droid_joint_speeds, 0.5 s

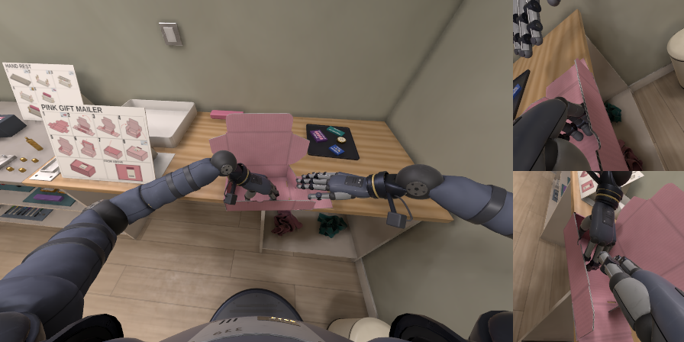R joints 57 83 -71 130 91 -38 -18, 401 -216 916, 7 13 -99, 51 85 14, 30, tips 56 104 75, 27 143 97, 4 154 102, -17 145 97, -39 121 88. L joints 53 28 -67 103 72 -65 -22, 451 -14 837, 0 0 -100, -7 100 0, 66, tips 15 -6 124, 21 -87 126, 4 -88 125, -12 -88 122, -27 -90 109. Torso joints 666. Base. Head 0 49. Camera 129 0 1375, 66 0 -75, 0 -100 0

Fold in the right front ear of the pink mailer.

[0.00, 0.00, 0.00, 0.00, 0.00, 0.00, 0.00, 0.70, 0.000, 0.000, 0.000, 0.000, 0.000, 0.000, 0.000, 0.000, 0.000, 0.000, 0.000, 0.000, 0.000, 0.000, 0.000, 0.01, 0.01, 0.01, -0.06, 0.09, -0.01, -0.16, 0.31, 0.000, 0.000, 0.000, 0.000, 0.000, -0.002, 0.000, 0.000, 0.000, 0.000, 0.000, 0.000, 0.000, 0.000, 0.000, 0.000, 0.000, 0.000, 0.000, 0.00, 0.00]
